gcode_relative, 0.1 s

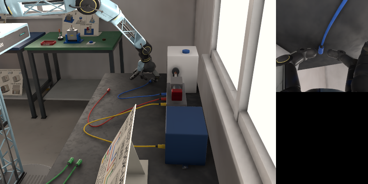R 811 480 23, 9 37 -93, -92 38 6, 27, tips 0 -26 158, 30 121 161, 0 24 160, -30 125 157. Camera 910 -1201 749, -10 90 -43, 100 9 -4

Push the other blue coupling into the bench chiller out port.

G91 G1 X-0.1 Y0.0 Z-5.9 A0.0 B0.0 C0.0 S26.8
